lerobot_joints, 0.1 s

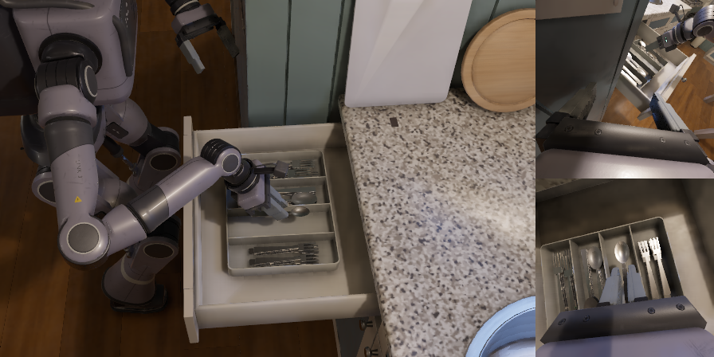R joints 9 69 -18 123 -135 70 44, 440 -376 845, 55 -4 -84, -6 -100 1, 15. L joints 45 33 -66 143 28 -68 -133, 324 -17 947, 46 -73 -51, -79 -60 14, 94. Torso joints 334. Camera 348 -1100 1935, 5 59 -80, 100 -8 1
{"right_j1.pos": 8.6, "right_j2.pos": 69.2, "right_j3.pos": -18.2, "right_j4.pos": 123.3, "right_j5.pos": -135.1, "right_j6.pos": 69.5, "right_j7.pos": 44.0, "right_grip.pos": 16, "left_j1.pos": 45.1, "left_j2.pos": 32.8, "left_j3.pos": -66.3, "left_j4.pos": 143.4, "left_j5.pos": 27.7, "left_j6.pos": -67.7, "left_j7.pos": -133.4, "left_grip.pos": 100, "t1.pos": 333.5}

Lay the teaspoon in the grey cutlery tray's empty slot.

{"right_j1.pos": 11.2, "right_j2.pos": 66.0, "right_j3.pos": -21.1, "right_j4.pos": 119.6, "right_j5.pos": -133.6, "right_j6.pos": 70.2, "right_j7.pos": 39.5, "right_grip.pos": 0, "left_j1.pos": 45.1, "left_j2.pos": 32.8, "left_j3.pos": -66.3, "left_j4.pos": 143.4, "left_j5.pos": 27.7, "left_j6.pos": -67.6, "left_j7.pos": -133.4, "left_grip.pos": 100, "t1.pos": 333.6}
